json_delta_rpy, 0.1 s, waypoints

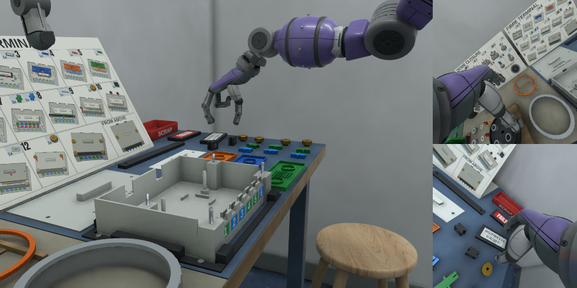R 585 -365 55, 0 0 -100, 99 13 0, 54, tips 15 12 124, 24 81 125, 6 81 125, -10 40 66. L 413 352 255, 0 0 -100, -100 0 0, 96, tips 15 12 123, 21 -106 124, 4 -106 125, -13 -107 122. Base. Camera 143 519 245, 45 -86 -25, -89 -46 -1

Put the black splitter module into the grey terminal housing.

{"right": {"position": {"x": -1.9, "y": 0.6, "z": 2.1}, "rotation": {"roll": -0.1, "pitch": -0.1, "yaw": 0.0}, "thumb": {"thumb_x": 0.1, "thumb_y": -0.3, "thumb_z": 0.0}, "index": {"index_x": 0.2, "index_y": -0.1, "index_z": 0.1}, "middle": {"middle_x": 0.0, "middle_y": -0.4, "middle_z": -0.3}, "ring": {"ring_x": 0.0, "ring_y": 0.0, "ring_z": -0.5}}, "left": {"position": {"x": -1.7, "y": 1.2, "z": 0.2}}, "base": {"forward": 7.9, "left": -5.1, "turn_left": 1.6}}
